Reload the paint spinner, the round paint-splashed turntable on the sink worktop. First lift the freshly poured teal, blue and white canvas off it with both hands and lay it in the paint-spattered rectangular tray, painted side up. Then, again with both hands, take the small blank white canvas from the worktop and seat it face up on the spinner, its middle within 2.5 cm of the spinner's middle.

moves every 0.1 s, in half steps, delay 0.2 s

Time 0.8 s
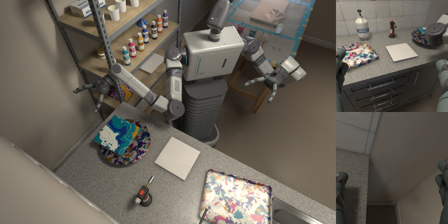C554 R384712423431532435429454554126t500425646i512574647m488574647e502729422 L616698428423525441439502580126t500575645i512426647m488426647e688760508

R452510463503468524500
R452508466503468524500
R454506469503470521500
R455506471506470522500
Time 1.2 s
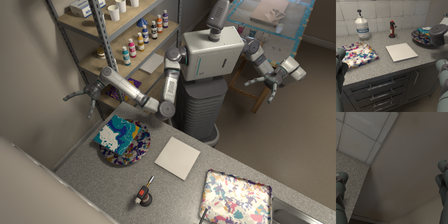C554 R374714414442523421428441536126t500425646i512574647m488574647e489733425 L616698428423525441439502580126t500575645i512426647m488426647e688760508

R456504473506470522500
R457504475506470522500
R459500478506470522500
R460500480507470524500
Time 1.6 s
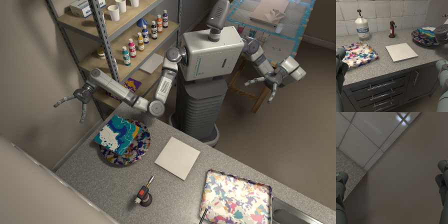C554 R364716407458519411432428517126t500425646i512574647m488574647e474734430 L616698428423525441439502580126t500575645i512426647m488426647e688760508

R464498482507470524500
R466498483509470523500
R467496485511470522500
R468496486511470522500
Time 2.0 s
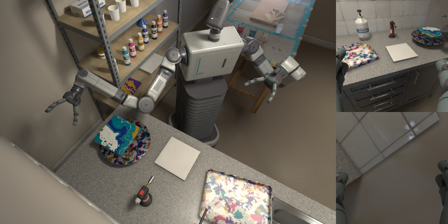C554 R356717402475519405444417498126t500425646i512574647m488574647e459733438 L616698428423525441439502580126t500575645i512426647m488426647e688760508

R471496487511472522500
R476494487512472523500
R479492489513472522500
R482492490513472522500
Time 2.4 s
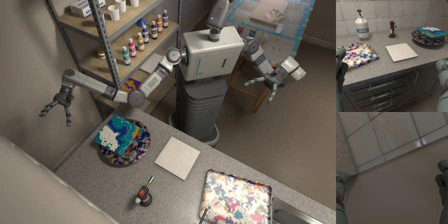C554 R350717399493524403460411480126t500425646i512574647m488574647e446729448 L616698428423525441439502580126t500575645i512426647m488426647e688760509

R485494490515474521500
R491494489515474521500
R494492490516472523500
R501492490518474522500
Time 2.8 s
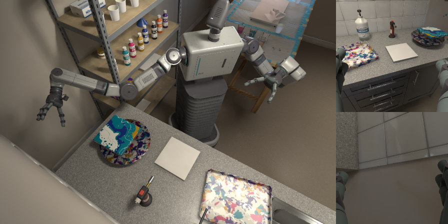C554 R347716396508535407480409464126t500425646i512574647m488574647e435720458 L616698428423525441439502580126t500575645i512426647m488426647e688760509

R504494491518476522500
R508496490516478519500
R509496495513484513500
R510496497511486510500
